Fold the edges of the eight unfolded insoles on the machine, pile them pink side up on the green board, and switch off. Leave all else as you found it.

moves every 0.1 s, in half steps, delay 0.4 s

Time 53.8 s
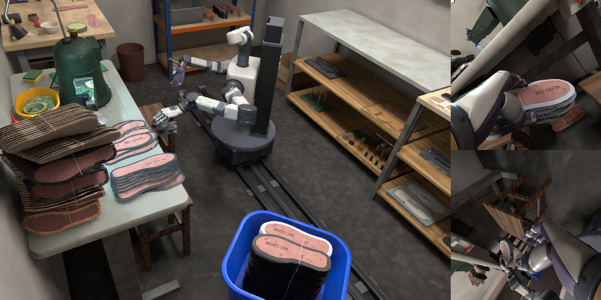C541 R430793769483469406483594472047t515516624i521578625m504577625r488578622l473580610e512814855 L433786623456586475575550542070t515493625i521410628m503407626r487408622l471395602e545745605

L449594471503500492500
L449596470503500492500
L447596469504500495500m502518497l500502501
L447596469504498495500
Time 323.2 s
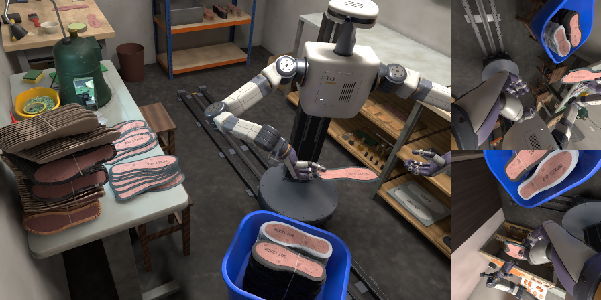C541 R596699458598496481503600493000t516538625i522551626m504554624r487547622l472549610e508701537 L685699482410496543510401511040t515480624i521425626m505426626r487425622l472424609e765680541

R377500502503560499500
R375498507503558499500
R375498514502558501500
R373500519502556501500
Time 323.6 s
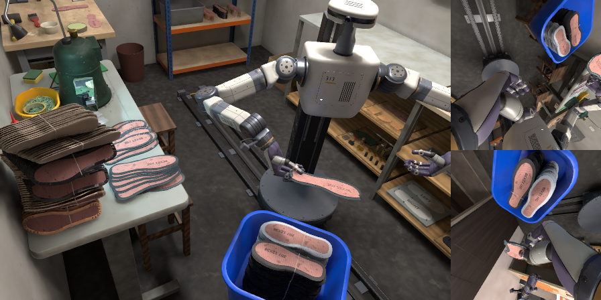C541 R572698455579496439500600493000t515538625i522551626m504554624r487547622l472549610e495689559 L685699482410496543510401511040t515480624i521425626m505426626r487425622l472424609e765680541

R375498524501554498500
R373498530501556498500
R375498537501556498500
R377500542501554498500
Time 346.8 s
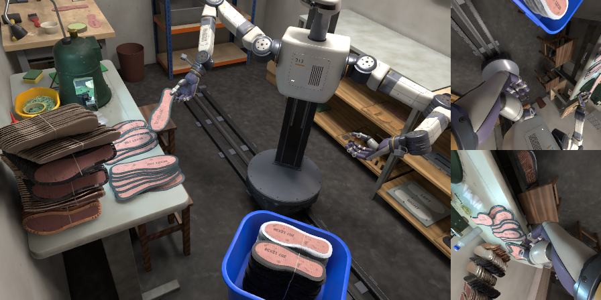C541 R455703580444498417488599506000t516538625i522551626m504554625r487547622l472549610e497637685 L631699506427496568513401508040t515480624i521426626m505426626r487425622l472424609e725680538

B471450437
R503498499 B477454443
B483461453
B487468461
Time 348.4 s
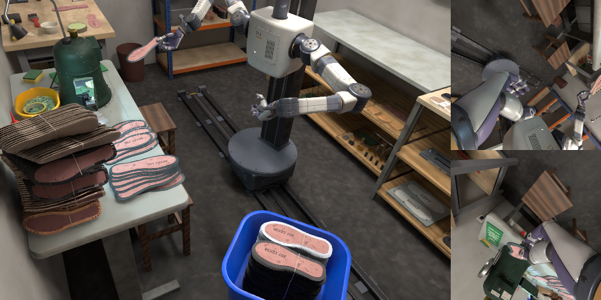C541 R422703706413498450492599511000t516538625i522551626m504554625r487547622l472549610e505637782 L548699563463496593515401501040t515480624i521425626m505426626r487425622l472424609e647680551

hold
hold
hold
hold
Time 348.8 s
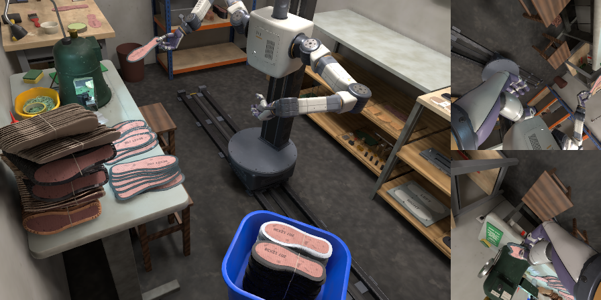C541 R422703706413498450492599511000t515537625i522551626m504554625r487547622l472549610e505637782 L548699563463496593515401501040t515480624i521425626m505426626r487425622l472424609e647680551

hold
hold
hold
hold
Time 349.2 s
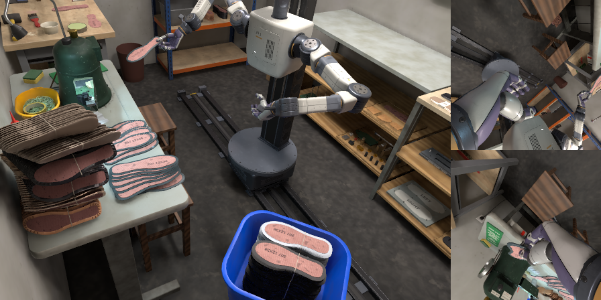C541 R422703706413498450491599511000t515537625i522551626m504554625r487547622l472549610e505637782 L548699563463496593515401501040t515480624i521425626m505426626r487425622l472424609e647680551

hold
hold
hold
hold
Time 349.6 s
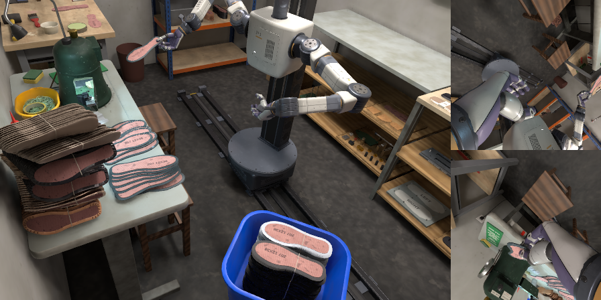C541 R422703706413498450491599511000t515537625i522551626m504554625r487547622l472549610e505637782 L548699563463496593515401501040t515480624i521425626m505426626r487425622l472424609e647680551

hold
hold
hold
hold
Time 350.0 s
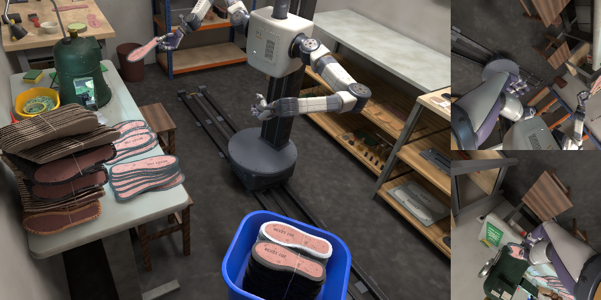C541 R422703706413498450492599511000t515537625i522551626m504554625r487547622l472549610e505637782 L548699563463496593515401501040t515480624i521426626m505426626r487425622l472424609e647680551

hold
hold
hold
hold
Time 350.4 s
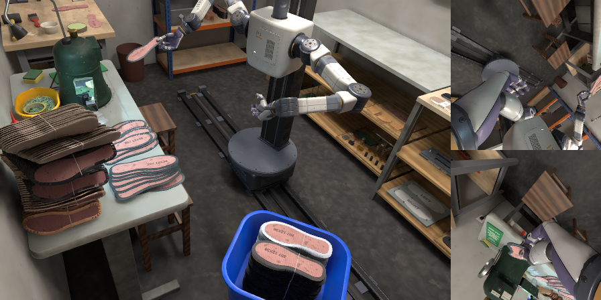C541 R422703706413498450492599511000t515537625i522551626m504554625r487547622l472549610e505637782 L548699563463496593515401501040t515480624i521425626m505426626r487425622l472424609e647680551

hold
hold
hold
hold
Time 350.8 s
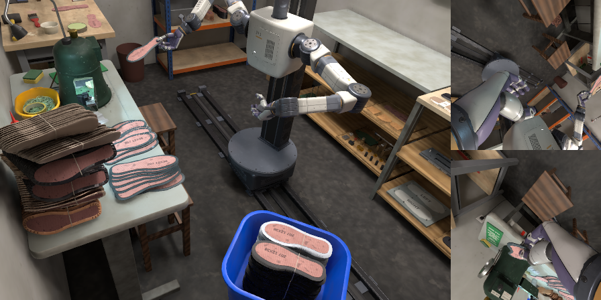C541 R422703706413498450492599511000t515537625i522551626m504554625r487547622l472549610e505637782 L548699563463496593515401501040t515480624i521425626m505426626r487425622l472424609e647680551

hold
hold
Rt503513496
hold
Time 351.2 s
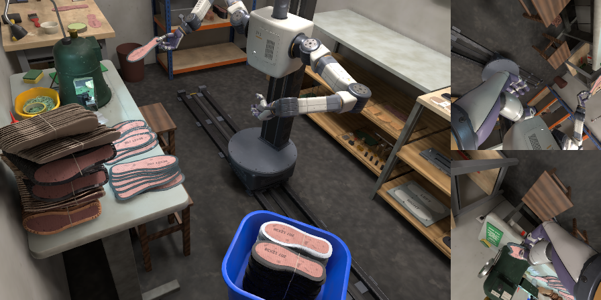C541 R422703706413498450492599511000t515537625i522551626m504554625r487547622l472549610e505637782 L548699563463496593515401501040t515480624i521426626m505426626r487425622l472424609e647680551

hold
hold
hold
hold
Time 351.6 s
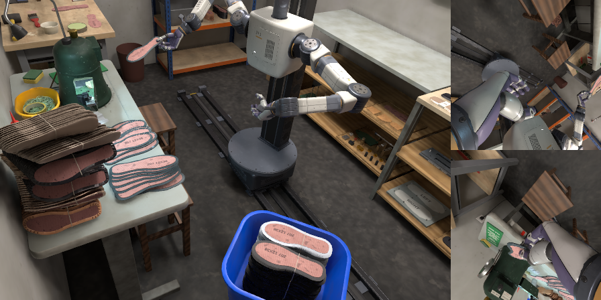C541 R422703706413498450492599511000t515537625i522551626m504554625r487547622l472549610e505637782 L548699563463496593515401501040t515480624i521426626m505426626r487425622l472424609e647680551

hold
hold
hold
hold
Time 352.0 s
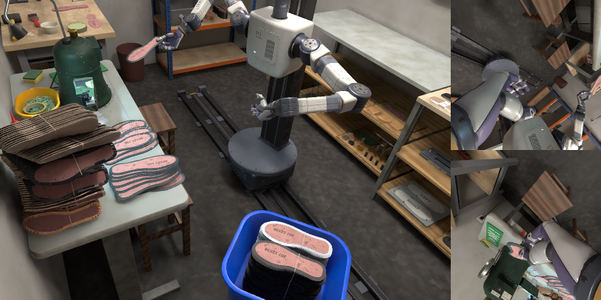C541 R422703706413498450491599511000t516537625i522551626m504554625r487547622l472549610e505637782 L548699563463496593515401501040t515480624i521425626m505426626r487425622l472424609e647680551

hold
hold
hold
hold
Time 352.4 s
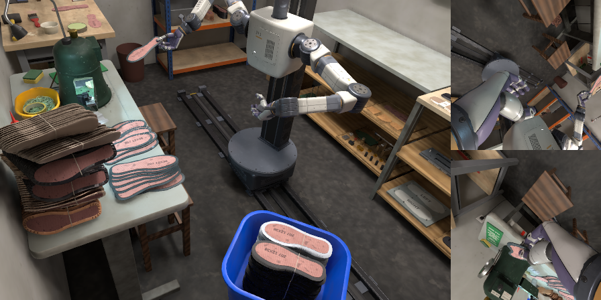C541 R422703706413498450491599511000t516537625i522551626m504554625r487547622l472549610e505637782 L548699563463496593515401501040t515480624i521426626m505426626r487425622l472424609e647680551

hold
hold
hold
hold
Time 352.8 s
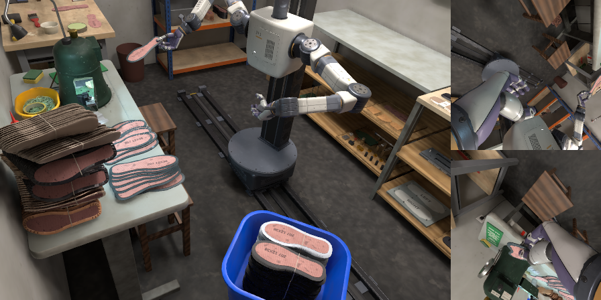C541 R422703706413498450491599511000t516537625i522551626m504554625r487547622l472549610e505637782 L548699563463496593515401501040t515480624i521426626m505426626r487425622l472424609e647680551

hold
hold
hold
hold
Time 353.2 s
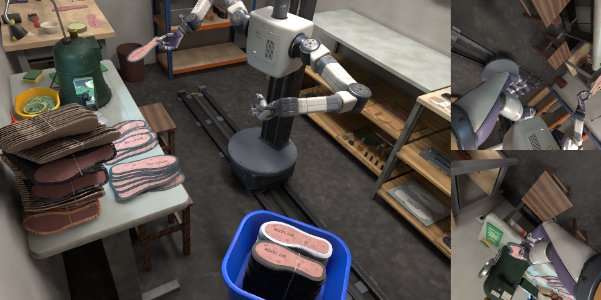C541 R422703706413498450492599511000t516537625i522551626m504554625r487547622l472549610e505637782 L548699563463496593515401501040t515480624i521426626m505426626r487425622l472424609e647680551

hold
hold
hold
hold
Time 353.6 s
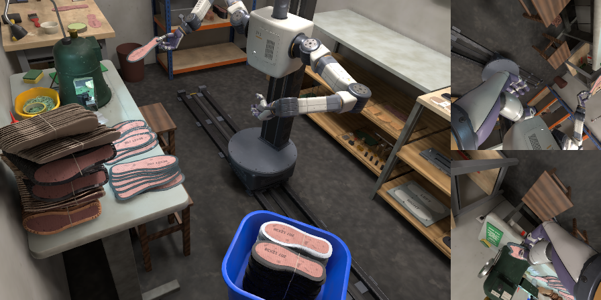C541 R422703706413498450492599511000t516537625i522551626m504554625r487547622l472549610e505637782 L548699563463496593515401501040t515480624i521425626m505426626r487425622l472424609e647680551

R463514508493508495500e483534507
R425530516486518491500e459562507
R402540521483522488500e443564495
R401540523483522488500
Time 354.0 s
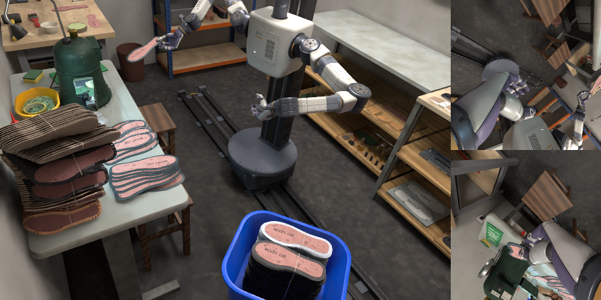C541 R422703706413498450491599511000t516537625i522551626m504554625r487547622l472549610e505637782 L548699563463496593515401501040t515480624i521425626m505426626r487425622l472424609e647680551

R404538521483522488500
R406536520482522490500
R406540514484520490500
R405544505486516491500
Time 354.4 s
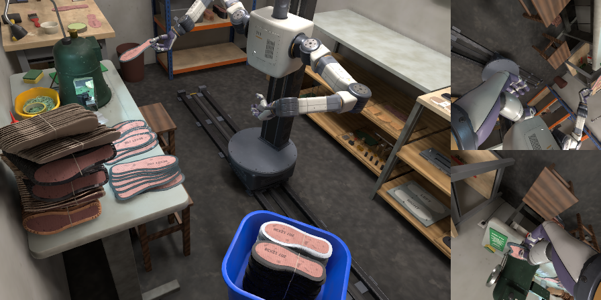C541 R410708709409499459497600504000t516537625i522551626m504554625r487547622l472549610e499646783 L548699563463496593515401501040t515480624i521426626m505426626r487425622l472424609e647680551

R408550489492510493500
R412552480495506496500
R417554471t501513496
R428552471
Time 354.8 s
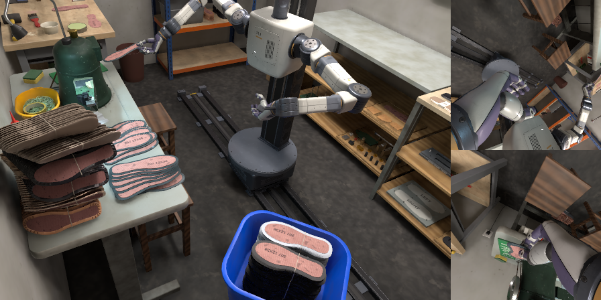C541 R390715714404502473505600493000t516537625i522551626m504554625r487547622l472549610e487654778 L548699563463496593515401501040t515480624i521426626m505426626r487425622l472424609e647680551

R443546474
R458538481
R471532486
R482528490
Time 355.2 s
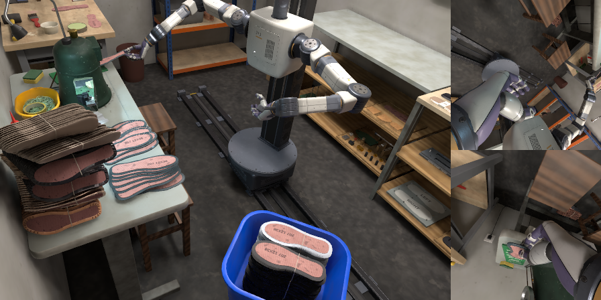C541 R372726711403504477507599488000t515537625i522551626m504554625r487547622l472549610e474665769 L548699563463496593515401501040t515480624i521426626m505426626r487425622l472424609e647680551

R491516495
R496506499
hold
hold
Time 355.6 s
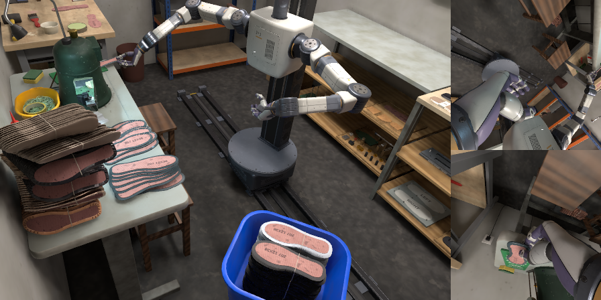C541 R362735706403504477507599488000t515538625i522551626m504554625r487547622l472549610e467675761 L548699563463496593515401501040t515480624i521426626m505426626r487425622l472424609e647680551

hold
Rt501507498i499496498m500498499
Rt500501500i500499500m500499500
Rt500498500i500502500m500502500r500502500l500502500
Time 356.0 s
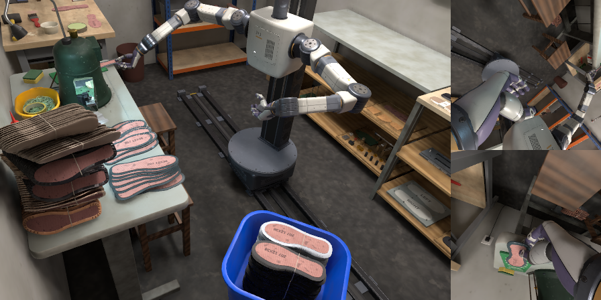C541 R361736706403504477507599488000t515538625i522551626m504554625r487547622l472549610e467675760 L548699563463496593515401501040t515480624i521426626m505426626r487425622l472424609e647680551

Rt500496500i500505501m500504500r500505500l500504500
Rt500492500i500512500m500508500r500514500l500509500
Rt500492499i500514500m500510500l499517501
Rt500495499i500510499m500506500r501507499l500513500
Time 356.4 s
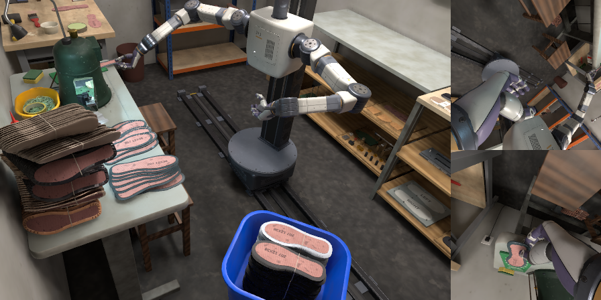C541 R361736706403504477507599488002t515537625i522552626m504555625r487547622l472549610e467675760 L548699563463496593515401501040t515480624i521426626m505426626r487425622l472424609e647680551

Ri500503499r500507500
Rr500505500l501503499
hold
hold
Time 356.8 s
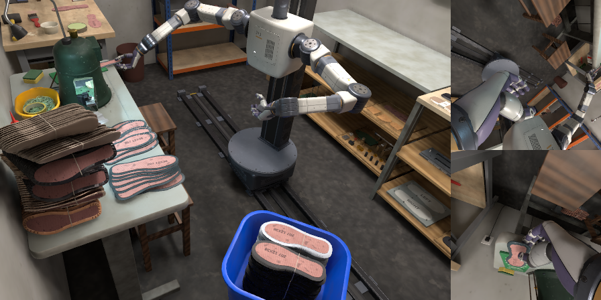C541 R361736706403504477507599488020t515529625i522565626m504564625r487560621l472562610e467675760 L548699563463496593515401501040t515480624i521426626m505426626r487425622l472424609e647680551

Rt500501500i499499500
hold
hold
R509498503504498495500
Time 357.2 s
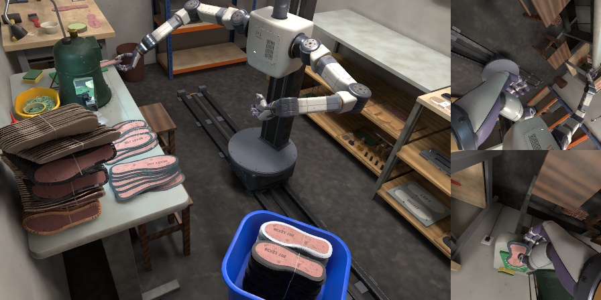C541 R361736706403504477507599488022t515528624i522566625m504565625r488565621l473567609e467675760 L548699563463496593515401501040t515480624i521426626m505426626r487425622l472424609e647680551

R528496510513492488500
R544490513520486479500
R552490516524482474500
R544488520522482474500
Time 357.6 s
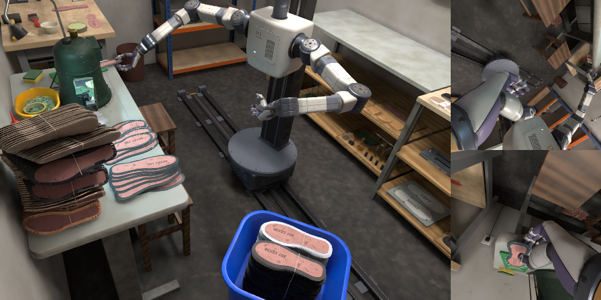C541 R362736706403505477508599488021t515529624i521565625m504565625r488565621l473567609e467675761 L548699563463496593515401501040t515480624i521426626m505426626r487425622l472424609e647680551

R522488527522482474500
R500484536522482474500
R487484542524482474500
R480480546524482474500
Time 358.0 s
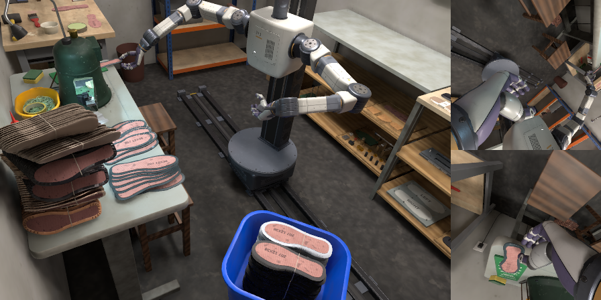C541 R370735708407522470522598503021t515529624i521565625m504565625r488565621l473567609e470670765 L548699563463496593515401501040t515480624i521426626m505426626r487425622l472424609e647680551

R477482547522482474500
R481484538518486479500
R491492520511492487500
hold
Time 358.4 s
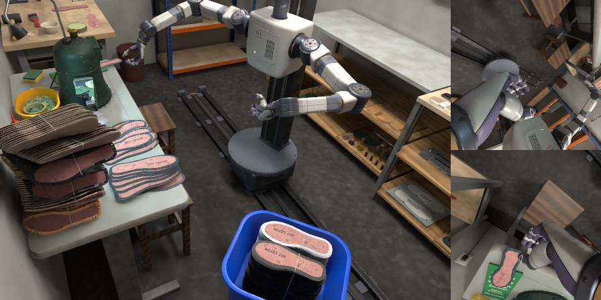C541 R371733715415540465535592518021t515529624i521565625m504565625r488565621l473568609e470669765 L548699563463496593515401501040t515480624i521426626m505426626r487425622l472424609e647680551

hold
hold
hold
hold
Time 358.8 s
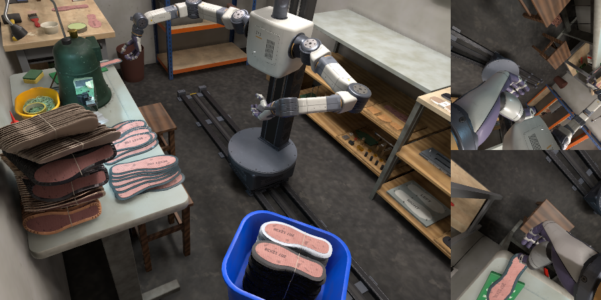C541 R368731722426556462546582533021t515529624i521565625m504565625r488565621l473568609e467672761 L548699563463496593515401501040t515480624i521425626m505426626r487425622l472424609e647680551

hold
hold
hold
hold
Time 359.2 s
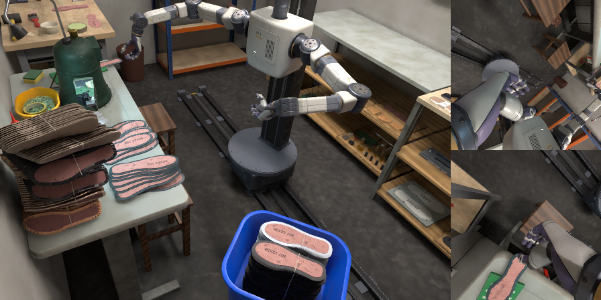C541 R368731722426556463546582533021t515529624i521565625m504565625r488565621l473568609e467672761 L548699563463496593515401501040t515480624i521425626m505426626r487425622l472424609e647680551

hold
hold
hold
hold
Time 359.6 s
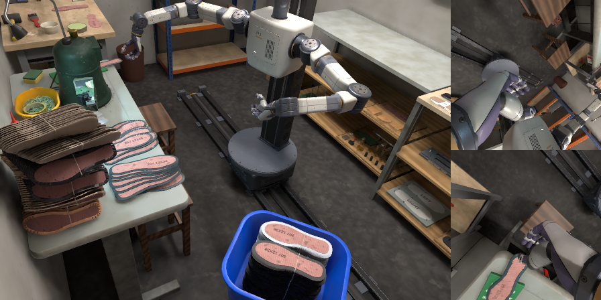C541 R368731722426556463546582533021t515529624i521565625m504565625r488565621l473568609e467672761 L548699563463496593515401501040t515480624i521426626m505426626r487425622l472424609e647680551

hold
hold
hold
hold
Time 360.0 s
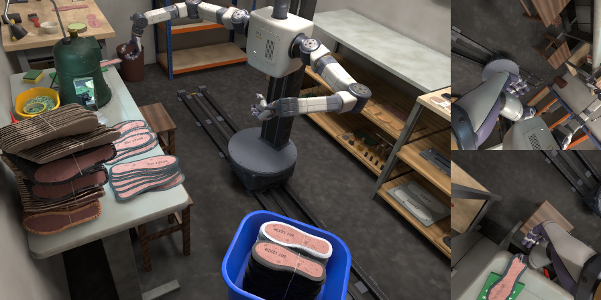C541 R368731722426556463546582533021t515529624i521565625m504565625r488565621l473568609e467672761 L548699563463496593515401501040t515480624i521426626m505426626r487425622l472424609e647680551

hold
hold
hold
hold
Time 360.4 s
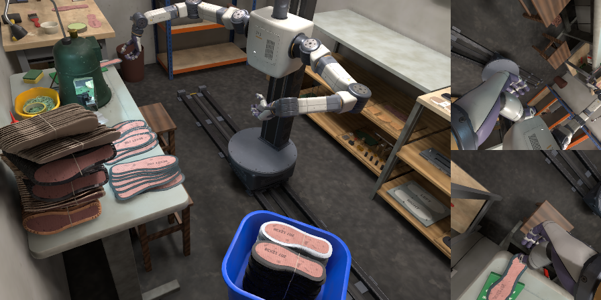C541 R368731722426556463546582533021t515529624i521565625m504565625r488565621l473568609e467672761 L548699563463496593515401501040t515480624i521425626m505426626r487425622l472424609e647680551

hold
hold
hold
hold
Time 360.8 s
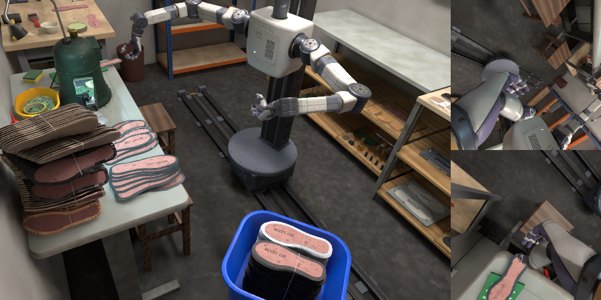C541 R368731722426556463546582533021t515529624i521565625m504565625r488565621l473568609e467672761 L548699563463496593515401501040t515480624i521425626m505426626r487425622l472424609e647680551

hold
hold
hold
hold
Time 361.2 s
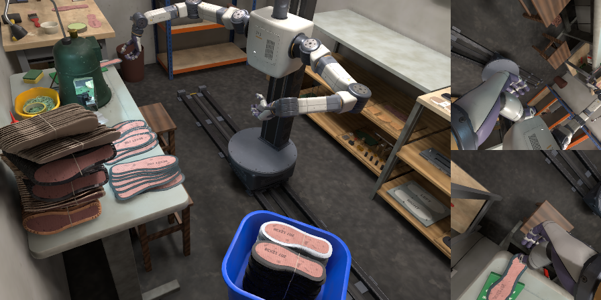C541 R368731722426556463546582533021t515529624i521565625m504565625r488565621l473568609e467672761 L548699563463496593515401501040t515480624i521425626m505426626r487425622l472424609e647680551

hold
hold
hold
hold
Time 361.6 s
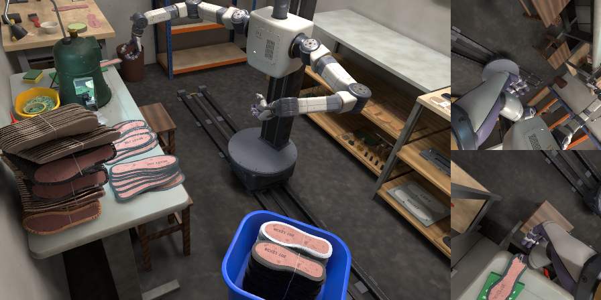C541 R368731722426556463546582533021t515529624i521565625m504565625r488565621l473568609e467672761 L548699563463496593515401501040t515480624i521426626m505426626r487425622l472424609e647680551

hold
hold
hold
hold
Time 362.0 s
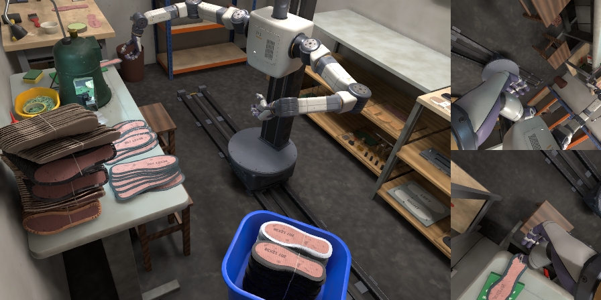C541 R368731722426556463546582533021t515529624i521565625m504565625r488565621l473568609e467672761 L548699563463496593515401501040t515480624i521425626m505426626r487425622l472424609e647680551

hold
hold
B500499500
R503500497 B499497501
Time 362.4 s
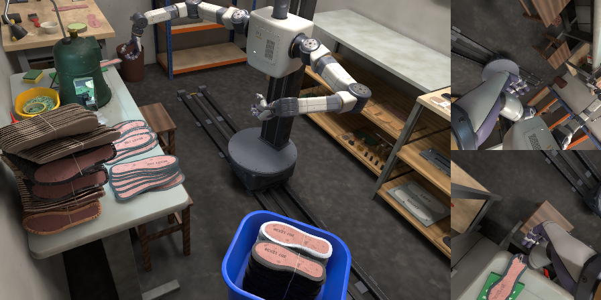C541 R368731722426556463546582533021t515529624i521565625m504565625r488565621l473568609e467672761 L548699563463496593515401501040t515480624i521425626m505426626r487425622l472424609e647680551

R506500494 B498494502
R511500493500502500500 B498492503
R512502491 B497490503
R513502488500502500500 B496488503
